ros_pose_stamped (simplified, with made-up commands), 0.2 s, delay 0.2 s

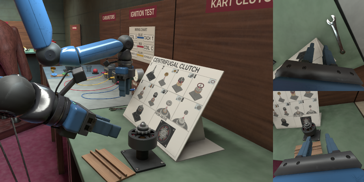R 528 -25 1006, 54 69 -48, 79 -62 0, 44. L 384 481 950, 0 -1 -100, 13 99 -1, 30. Base. Camera 744 -508 1234, -28 93 -25, 96 30 2
right_pose: {position: {x: 0.5284, y: -0.0252, z: 1.0057}, orientation: {x: -0.774, y: -0.376, z: -0.459, w: 0.221}}
right_gripper: {position: 0.0442}
left_pose: {position: {x: 0.3842, y: 0.4808, z: 0.9503}, orientation: {x: -0.065, y: -0.998, z: 0.006, w: 0.002}}
left_gripper: {position: 0.0298}
base: {forward: 0.0000, left: 0.0000, turn_left: 0.000}

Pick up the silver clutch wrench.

right_pose: {position: {x: 0.5286, y: -0.0250, z: 1.0056}, orientation: {x: -0.775, y: -0.377, z: -0.458, w: 0.220}}
left_pose: {position: {x: 0.3507, y: 0.5461, z: 0.9014}, orientation: {x: 0.205, y: -0.979, z: -0.002, w: 0.001}}
base: {forward: 0.0000, left: 0.0001, turn_left: 0.000}
